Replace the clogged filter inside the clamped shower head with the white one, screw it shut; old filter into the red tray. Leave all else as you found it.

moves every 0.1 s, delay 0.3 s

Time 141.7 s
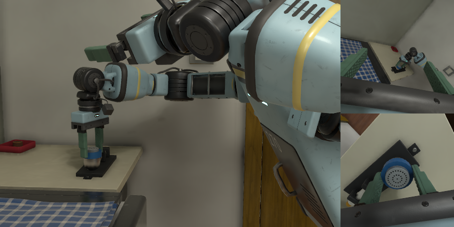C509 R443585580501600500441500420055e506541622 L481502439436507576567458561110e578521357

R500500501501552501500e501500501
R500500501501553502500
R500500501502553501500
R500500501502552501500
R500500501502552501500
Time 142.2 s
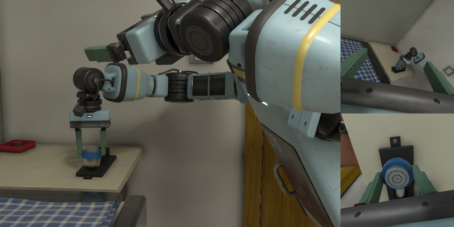C509 R443585580501600499401501514055e506542622 L481502439436507576567458561110e578521357

R500500501502552501500
R500500501502552501500e500499500
R500500501503552501500
R500500501503551501500
R500500501503551500500
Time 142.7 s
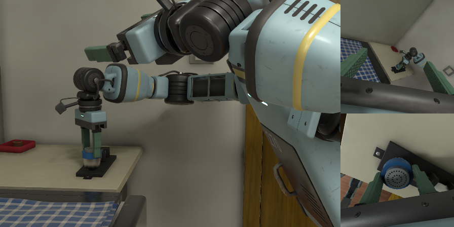C509 R443585580501600498448502585055e506543621 L481502439436507576567458561110e578521357

R500500500503552500500
R500500500503552500500
R500500500503552500500e499499499
R501500500503552499500
R501500500503552499500
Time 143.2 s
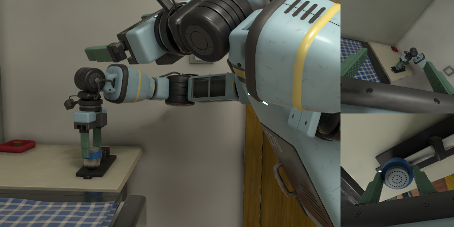C509 R443585580499600498550502587055e507545622 L481502439436507576567458561110e578521357

R501500500502555499500
R501500499500557499500
R500500499499552500500
R500500500499542500500
R500500501500527500500
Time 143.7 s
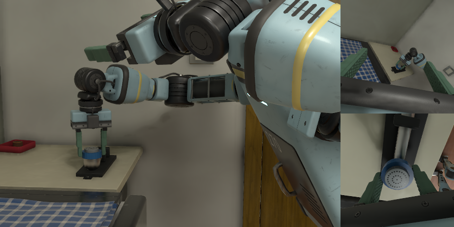C509 R443585580499600501597500524057e507545621 L481502439436507576567458561110e578521357

R500500501500516500500
hold
hold
R500500501500503500540
R500500501500500500540
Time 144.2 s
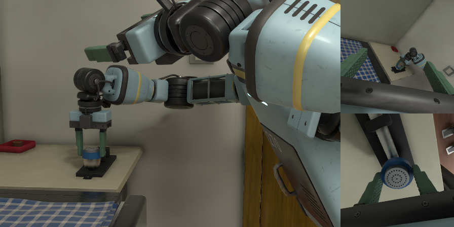C509 R443585580500600500598500480056e506546620 L481502439436507576567458561110e578521357

R501500501500498500540
R500499500500497500534
R500495499500498500500
R500490499
R500481500
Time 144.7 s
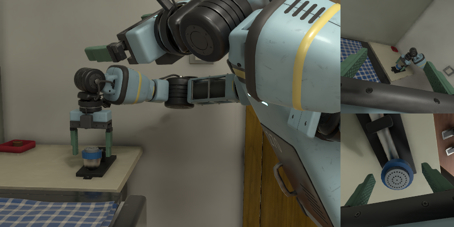C509 R443585580500600500599500484105e506546621 L481502439436507576567458561110e578521357

R499472500500500501500
R498465499501500505500e500483503
R497462499501500510500
R496466501502500513500
R496473501502500514500
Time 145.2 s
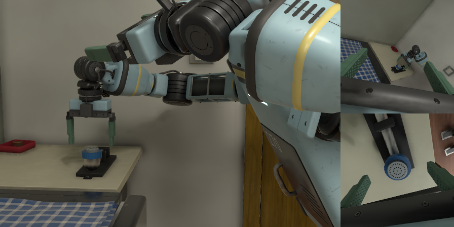C509 R442575580498600500599502484110e506543620 L481502439436507576567458561110e578521357

R497482500501500510500
R498489500500499506500
R499495500500500503500
hold
hold
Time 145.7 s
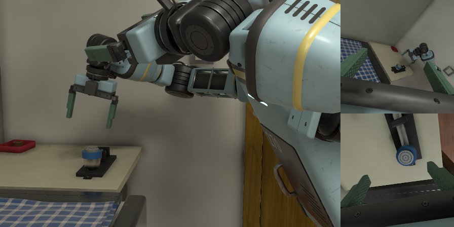C509 R441561580477597503596523485110e508537624 L481502439436507576567458561110e578521357

hold
hold
hold
hold
hold
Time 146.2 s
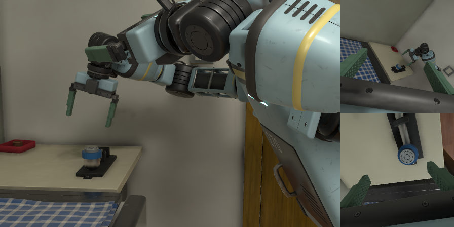C509 R441560580476597503596525484110e509537625 L481502439436507576567458561110e578521357

hold
hold
hold
hold
